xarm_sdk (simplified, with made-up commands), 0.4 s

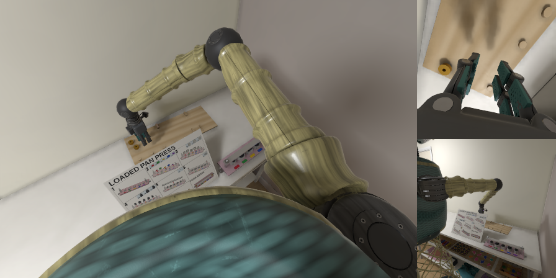R 755 115 91, 0 -1 -100, -90 -44 0, 36. Base. Head -20 54. Camera 119 -26 855, 55 -20 -81, -34 -94 0
arm.set_servo_cartesian([754.6, 114.6, 91.2, -180.0, -0.6, -63.7])
arm.set_gripper_position(273)
base.move(0.0, 0.0, 0.0)
head.move(-20.1, 54.3)

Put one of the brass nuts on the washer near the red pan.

arm.set_servo_cartesian([770.2, 176.5, 64.9, -179.5, -0.3, -62.0])
head.move(-20.2, 54.3)
